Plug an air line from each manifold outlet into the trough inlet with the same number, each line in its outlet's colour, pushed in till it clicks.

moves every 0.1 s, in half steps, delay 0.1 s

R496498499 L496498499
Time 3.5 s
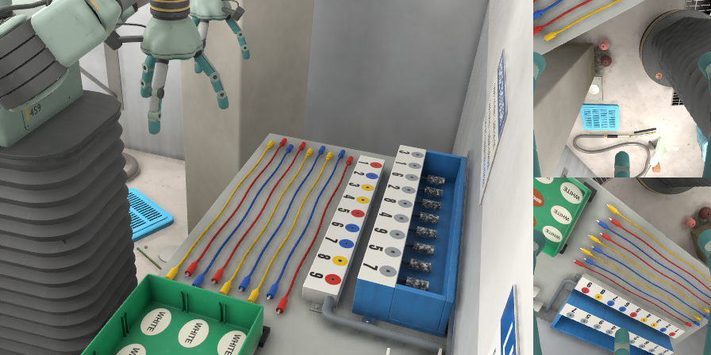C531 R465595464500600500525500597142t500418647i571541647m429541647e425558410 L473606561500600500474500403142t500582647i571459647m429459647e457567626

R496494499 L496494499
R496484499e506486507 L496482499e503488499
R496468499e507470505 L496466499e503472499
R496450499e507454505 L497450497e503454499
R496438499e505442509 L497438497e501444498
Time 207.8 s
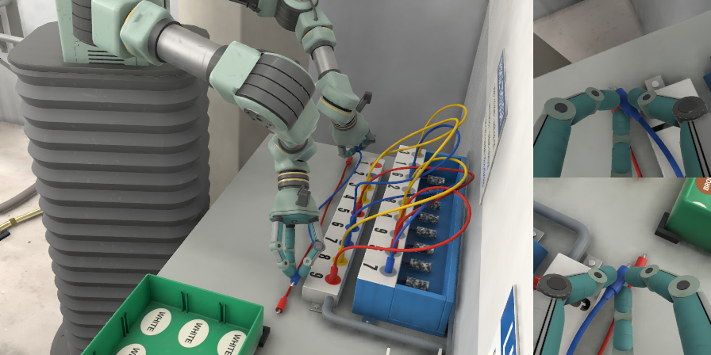C531 R519666446503569428408530525012t500486646i510506645m488509647e504576439 L565666568534575557593478472011t500515646i510494645m488492646e520583589

Rm502495498
R499498502 Lm501504499
R502502501501500498500t500502499i501500500m501495498 L500502500
R506508500m501496498 L504508500t500498499
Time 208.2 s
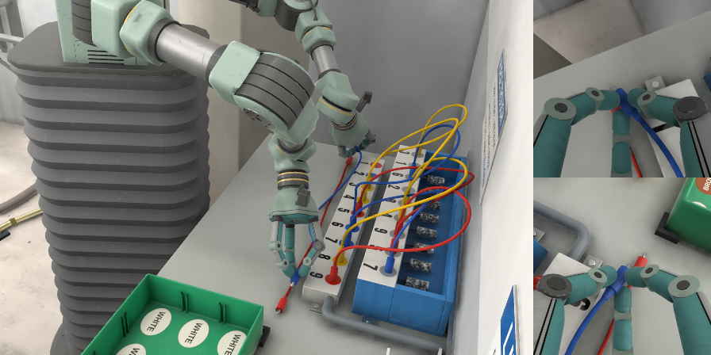C531 R519667446503570428408530525012t500485646i510506645m487508646e504577439 L565666568535575557593478472012t500515646i510494645m487492647e520583589

R511514500t500502499i501501500 L507516498499500497500i501500501
R513518499m501497499 L512520498m501503499
R513516499 L512520498
R512514498i501500500 L512518498
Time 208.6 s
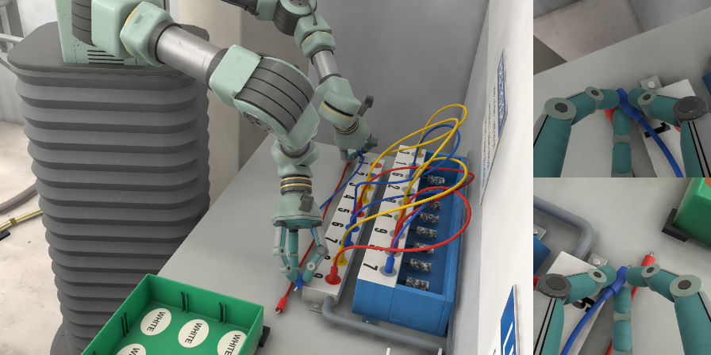C531 R521670445503570428408531525013t500485646i511507645m487508646e504579440 L567669568535575557593477472013t500515646i512493646m488492647e519587588

R509512499 L507514498
R507508498 Lm501502499
R497494501t500501500m501499499 L496496500m502501499
R489480506m502500499 L488484504
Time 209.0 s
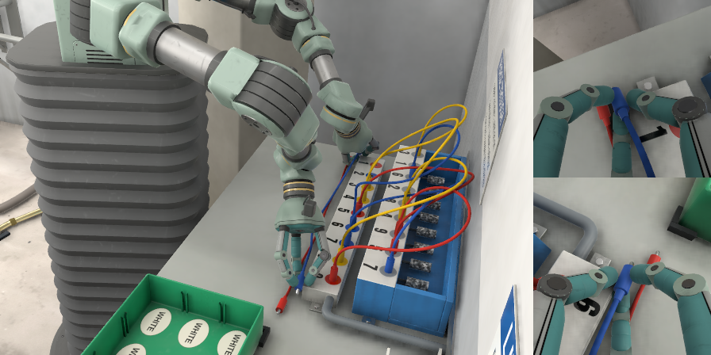C531 R522671445503570428408531525014t500487646i515509646m487506646e504580440 L568671568535574557593477472014t500514646i515492647m489493646e519588586

R482472508 L483474506
R479470509 L481468510
R481478505i498500500 L484476509i498501499
R488486504
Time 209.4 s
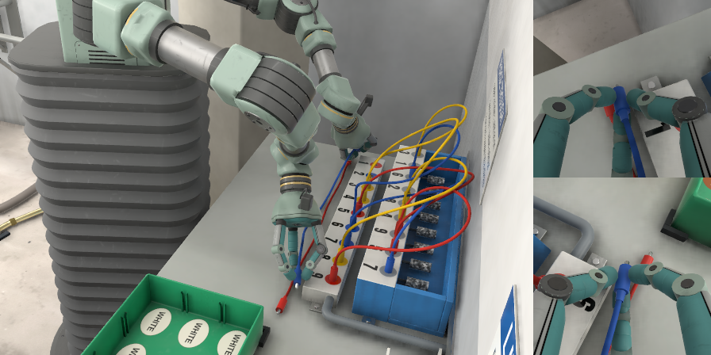C531 R520667446504570428408531525013t500486646i514508646m487506646e504577439 L566667568536575556593477472013t500514646i514493647m488493646e520584590

L494494504
Ri498499499
hold
hold
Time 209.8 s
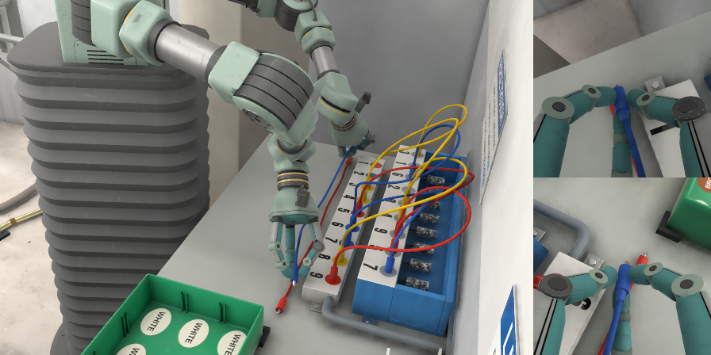C531 R519667446504570428408531525013t500486646i514508646m487506646e504577439 L565667569535575556593477472013t500514646i514492647m488493646e520584590

hold
hold
hold
hold
R501474503511502511500 L499476502499500513500
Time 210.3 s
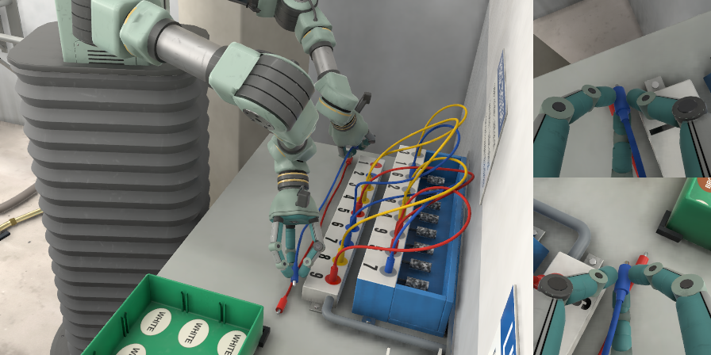C531 R519667446504570428408531525013t500486646i514508646m487506646e504577439 L565666569535575556593477472013t500514646i514492647m488493646e520584590

R506448502521506523500 L502450501498502527500
R511412504536510540500 L504412501497502546500
R513388505547512551500 L504390500494502558500
R519372507554516553500 L506376500490498563500
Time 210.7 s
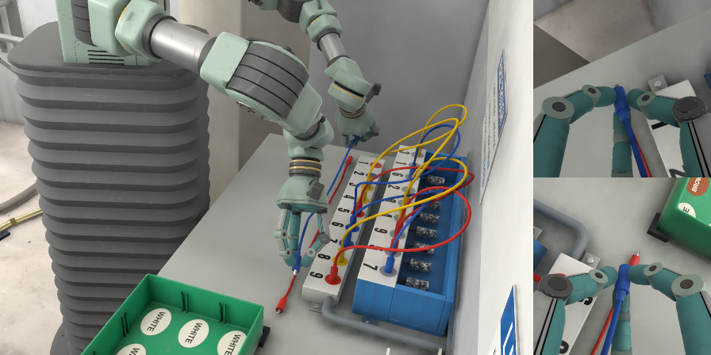C531 R520656446486580441406507533013t500486646i514508646m487506646e499567432 L566655569518581556596498471013t500514646i514492647m488493646e522575590

R523370507555522547500 L512374496486492557500
R535380509546534525500 L524382494476478534500
R547390512536548501500 L536390490467460508500
R558398512524560482500 L545398490461444485500
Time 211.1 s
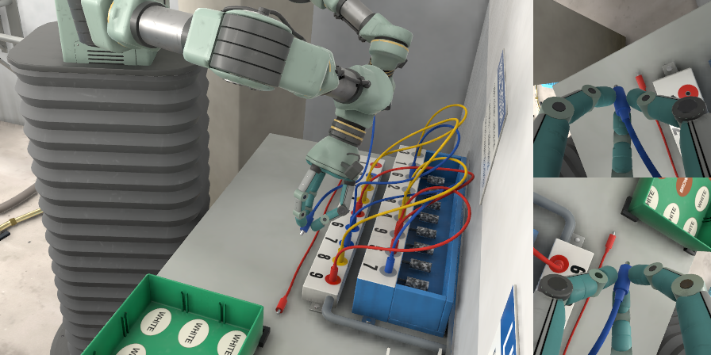C531 R526635448463588471414479547013t500486646i514508646m487506646e494556427 L569635567493589545596518481013t500514646i514492647m488493646e522563586

R561402513518566471500 L549404491458436475500
R567412520513566466500 L546412486460438471500
R570424534511564466500 L540424481463444475500
R582444558507556466500 L529444470469458481500m502501499
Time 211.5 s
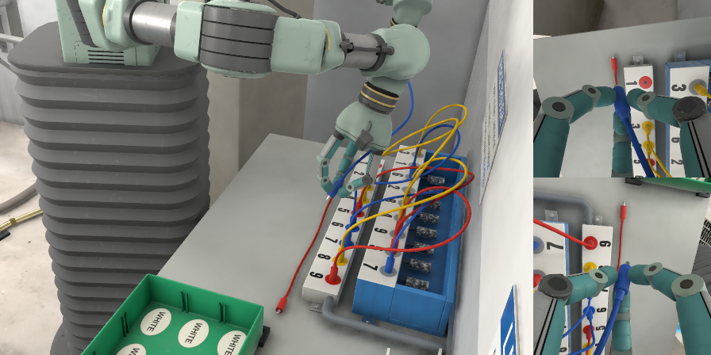C531 R538620452473596493435487575013t500486646i514508646m487506646e491552425 L578620563495598520599502514013t500514646i514492647m488493646e522557592

R593462581502548467500 L517464462474470485500
R602476600499542465500 L511478455477480489500
R603484609497540464500 L505486455478484489500
R596492617495538464500 L495494457478486489500
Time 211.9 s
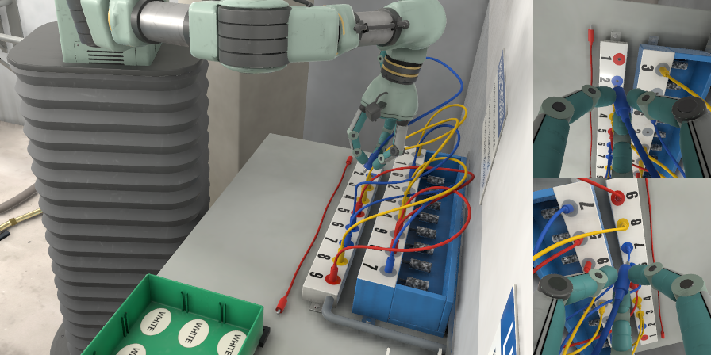C531 R556615467492600499457498590013t500486646i514508646m487506646e499553432 L581615555500600505595498530013t500514646i514492647m488494646e522556593

R585502622494536465500 L484504459477490487500
R574516630494534465500 L471518465477494482500
R564528633493534467500 L459530469478498479500
R556536631493532467500 L453540473479500477500m501501499
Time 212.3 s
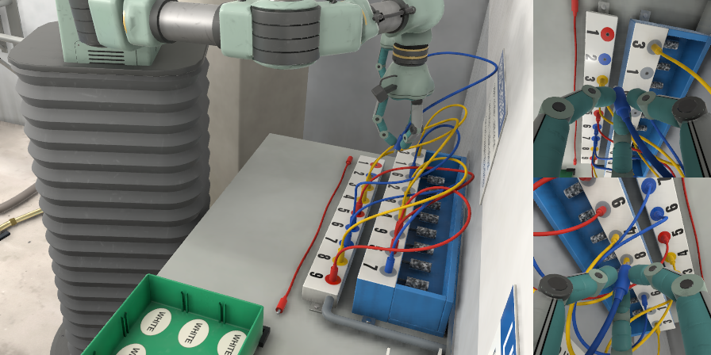C531 R571618488511599495477508597013t500486646i514508646m487506646e509556446 L578618548510599492594494534013t500514646i514492647m489494646e523559604

R549542622495528470500 L454550475481500477500
R533552592496520477500 L465574480485500483500e495578539
R518562559497512486500 L475600486491500490500e494590515
R505572526498506493500i499500500 L484624492m501500500
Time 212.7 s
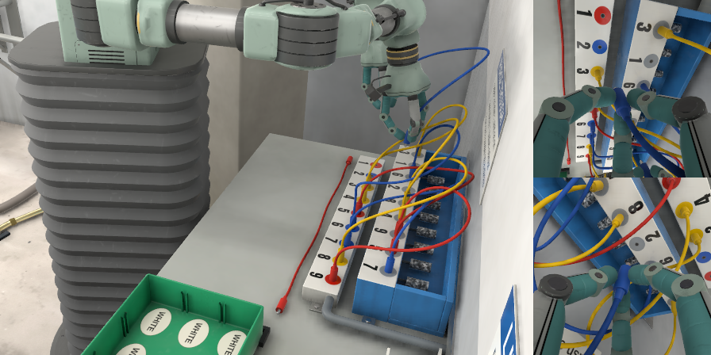C531 R578627505524597489492513599013t500486646i514508646m487506646e516563460 L573630544520596483593487535013t500514646i514492647m488494645e522571613

R500576511 L490630494
R497578503 L491626496i497502499
R494578504i498499499 L492614499
R497564503 L494586500
